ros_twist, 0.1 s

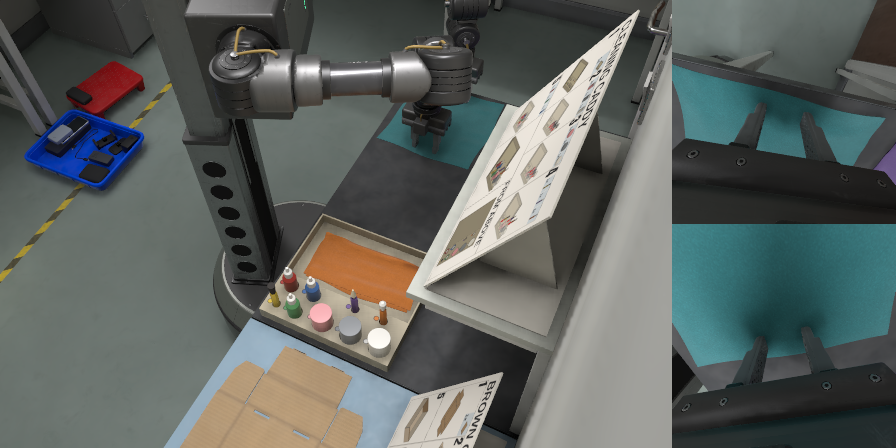R 414 -12 13, 0 0 -100, 93 -37 0, 44. L 492 174 13, 0 0 -100, 93 -37 0, 44. Base. Camera 421 -1188 1253, -13 59 -80, 99 11 -8

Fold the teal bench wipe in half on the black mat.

right_twist: {linear: {x: 0.000, y: 0.000, z: 0.000}, angular: {x: 0.00, y: 0.00, z: 0.00}}
right_gripper: {position: 0.039}
left_twist: {linear: {x: 0.000, y: 0.000, z: 0.000}, angular: {x: 0.01, y: 0.03, z: 0.00}}
left_gripper: {position: 0.039}
cmd_vel: {linear: {x: 0.000, y: 0.000}, angular: {z: 0.00}}
